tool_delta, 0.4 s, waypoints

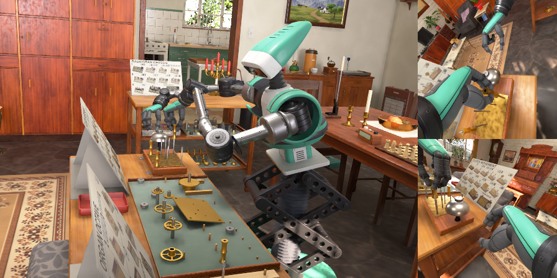R -228 498 1861, 12 85 -51, -63 -33 -70, 36, tips 15 21 124, 24 72 125, 7 72 126, -10 41 66, -21 40 59. L -113 443 1689, 1 100 2, 83 0 -55, 9, tips 15 -33 124, 24 -57 126, 6 -58 125, -11 -42 56, -22 -42 51. Base. Camera 595, 2 27 96, 100 -8 0

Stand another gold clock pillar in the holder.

R501500499500500500499t500500500m500500500l499500499 L500500516500500500491t500491497i499505498m500505498r500500500l501500501 B500500500
